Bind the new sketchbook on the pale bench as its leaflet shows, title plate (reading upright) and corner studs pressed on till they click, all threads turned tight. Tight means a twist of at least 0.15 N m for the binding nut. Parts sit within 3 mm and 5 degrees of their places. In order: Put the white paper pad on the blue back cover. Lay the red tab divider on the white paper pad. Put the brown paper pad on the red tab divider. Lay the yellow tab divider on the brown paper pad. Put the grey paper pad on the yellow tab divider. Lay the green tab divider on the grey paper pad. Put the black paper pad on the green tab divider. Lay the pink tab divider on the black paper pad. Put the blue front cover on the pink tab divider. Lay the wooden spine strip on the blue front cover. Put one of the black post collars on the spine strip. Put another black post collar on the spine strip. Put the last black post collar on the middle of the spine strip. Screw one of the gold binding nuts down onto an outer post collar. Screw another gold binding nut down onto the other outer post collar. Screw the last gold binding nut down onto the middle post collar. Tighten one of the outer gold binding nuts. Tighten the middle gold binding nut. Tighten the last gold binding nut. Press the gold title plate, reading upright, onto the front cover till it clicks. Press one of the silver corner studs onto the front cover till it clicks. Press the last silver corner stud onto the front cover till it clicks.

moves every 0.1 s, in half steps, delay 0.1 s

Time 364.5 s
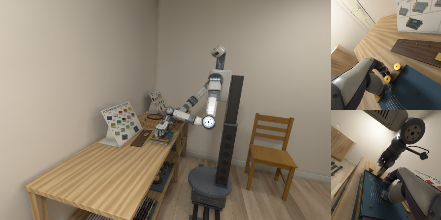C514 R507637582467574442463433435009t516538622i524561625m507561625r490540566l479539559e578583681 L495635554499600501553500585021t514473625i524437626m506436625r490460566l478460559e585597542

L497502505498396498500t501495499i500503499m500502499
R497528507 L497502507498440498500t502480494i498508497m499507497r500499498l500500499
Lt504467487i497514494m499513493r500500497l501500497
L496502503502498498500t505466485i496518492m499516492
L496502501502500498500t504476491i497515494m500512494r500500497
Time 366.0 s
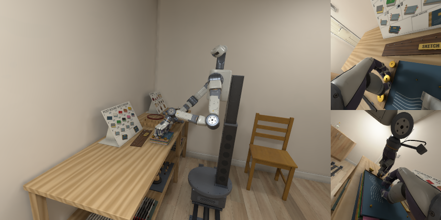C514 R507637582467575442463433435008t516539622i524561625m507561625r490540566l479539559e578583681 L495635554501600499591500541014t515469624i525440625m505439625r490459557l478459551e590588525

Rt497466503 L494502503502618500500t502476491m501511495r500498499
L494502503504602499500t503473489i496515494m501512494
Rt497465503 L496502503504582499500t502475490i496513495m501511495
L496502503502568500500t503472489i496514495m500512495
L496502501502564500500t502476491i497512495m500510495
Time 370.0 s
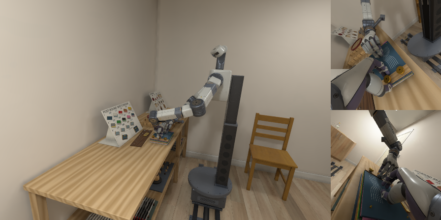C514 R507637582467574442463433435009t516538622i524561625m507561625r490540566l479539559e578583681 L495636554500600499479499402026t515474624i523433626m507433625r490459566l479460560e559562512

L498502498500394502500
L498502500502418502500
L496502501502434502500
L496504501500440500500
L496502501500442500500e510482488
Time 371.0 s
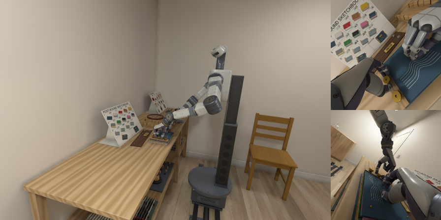C514 R507637582467574442463433435009t515538622i524561625m507561625r490540566l479539559e578583681 L495635555500600500589500454025t515474624i523433626m507434625r490459566l479460560e578556500

L493504495498392500500
L493502497498382500500
L494502499500380500500
L496504503500378500500e480598636
L496504503498380498500t500496501i500506500m501505500
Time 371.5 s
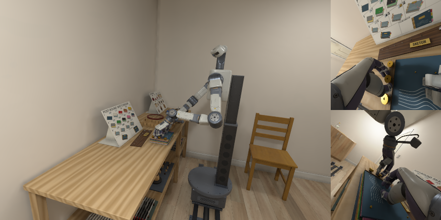C514 R507637582467574442463433435009t515537622i524561625m507561625r490540566l479539559e578583681 L495635554500600501592500538026t515474624i523433626m506433626r490459566l479460560e591587522

Rt498466504 L494502503498378498500
L494502503500378498500t500501500i500506500m500506500
L494502503500380498500i500504500m500506500e419518621
L495504505500398498500i500501499m500506499
L495502505498440498500m500506500
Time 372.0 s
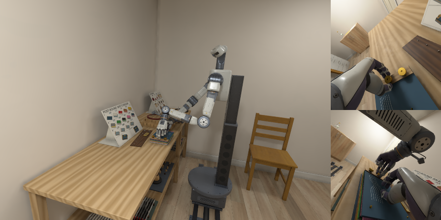C514 R507637582467574442463433435009t516538622i524561625m507561625r490540566l479539559e578583681 L495635553499600501514499599020t515474625i524439626m506439626r490459566l479460560e578600554

Rt497466504 L495502505t501494499i500504499m500503499
Lt502480495i499511497m499509495r500500498l500500498
Lt503468489i497517495m499515491r500500497
L494504503502504498500t504464485i496519492m498519489l500500497
L494502501502536498500r500500497
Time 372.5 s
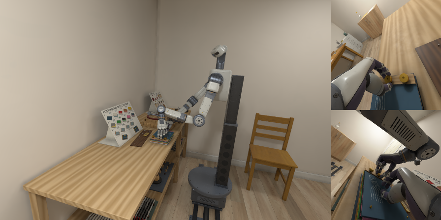C514 R507637582467574442463433435009t515538622i524561625m507561625r490540566l479539559e578583681 L495635554499600499488501599016t515472624i524440625m507441626r490459565l479460558e573599561

L492502501502582500500i497520491m497519490r500500497l501500498
Rt498465503 L490502501500614500500t508467486l501499498e569490391
L492502503500622500500r500500497l501499498e568472373
L492502501502622500500t510467486i495522491m503507497l500500498e559454366
Rt498464503 L492502503502622500500i495522490r499500497l500500498e547436366
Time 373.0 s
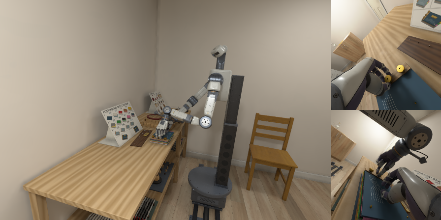C514 R507637582467574442463433435009t515538622i524561625m507561625r490540566l479539559e578583681 L495636553500600499550501587009t512469623i525440625m502450622r491460561l479460555e584597543

L495502505502622500500e531418366
L493502505502620500500t505467485i500526489m502504498r500499498l500500498
L493504507502620500500t502469486i499528488r500499498l500499498
L494504511502618498500
L498504510502604498500t499469486m500503499r499499499l500499499
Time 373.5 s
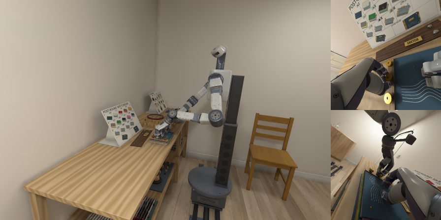C514 R507637582467574442463433435010t515537622i524561625m507561625r490540566l479539559e578583682 L495636553500600499600500503009t519468624i520436626m505451622r490459557l479460552e590576511

R497530507 L499504510504584497500
Rt499466503 L503504510504568497500
R497528507 L503504508502562498500m500506497r500498499
L505504505502562498500
L505504503502562498500
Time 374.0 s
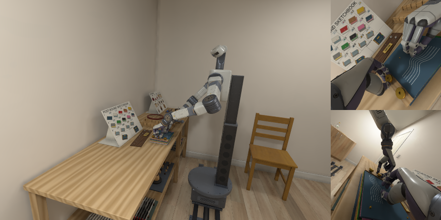C514 R507637582467575442463433435010t516537622i524561625m507561625r490540566l479539559e578583682 L494635554499600499578500437009t511467623i524438626m505448624r490458556l478458551e574551499

L505504503502564498500t508470487
Rt497467504 L503504504500568498500
Rt497468504 L502504502499586496500
L504504501499602496500i495528487m500504498
R497528505 L504504501501590496500
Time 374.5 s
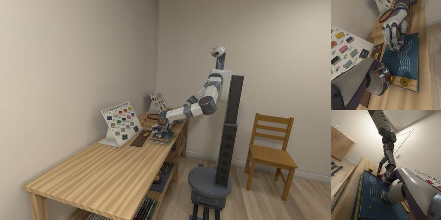C514 R507636582467575442463433435010t516536622i524561625m507561625r490540566l479539559e578583682 L494635554499600499531500405009t513467623i524437626m506449623r490457556l478458551e569557504

Rt497468503 L506504499499564496500
L506504497499548496500
Rt496468503 L506504497500542498500
L498502498500494500500t507470486i494529486m500503499
hold
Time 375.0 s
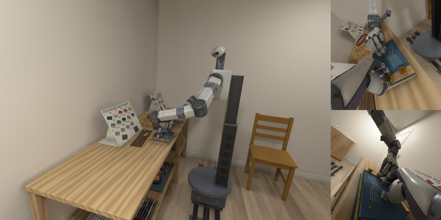C514 R507637582468575442463433435010t517537622i524561625m507561625r490540566l479539559e578583682 L494635555499600501477500403009t513467623i525438626m506449623r490457556l478458551e559563513

hold
Rt495469503
hold
Rt496470504 L497502496
hold
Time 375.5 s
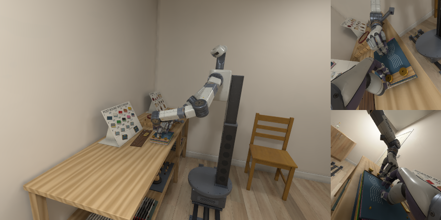C514 R507637582468575442463433435010t516536622i524561625m507561625r490540566l479539559e578583682 L494635555498600500486500401009t512467623i524438626m506449624r490457556l478458551e561563511

Rt496470504 Lt508476490i496524489m500502499
Lt503490497i499510497m500501499
Lt500501500i501500500m500499500
Lt499503500i504497500m500496500
Lt499505500i502495500m500494501
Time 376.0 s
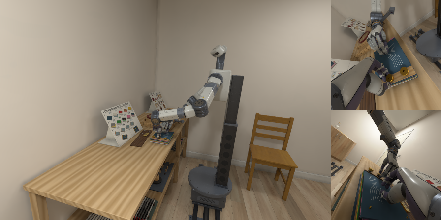C514 R507637582468575442463433435010t516537622i524561625m507561625r490540566l479539559e578583682 L493635555498600501486500401011t513469623i522436627m506448624r490457556l478458551e561563511

Lt501508500i501495499m500485501r500501502l501502502
Lt502505501m501484501r500502506l501502506
Lt502501501i501500499m501485501r500502504
Lm501496501r500501506l500501503
Li500502500m500502501r500501505l500500502
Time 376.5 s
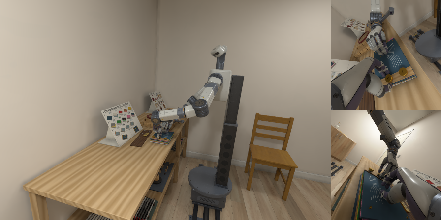C514 R507637582467575442463433435010t516537622i524561625m507561625r490540566l479539559e578583682 L494635554499600500486500401029t514475624i524431625m506429625r490459561l479461556e561562511

Lt501499500m500504500l500500502
Rt496469503
Lr500500501l500500502
Lr500500501
L498504498500482498500
L502504498499446496500
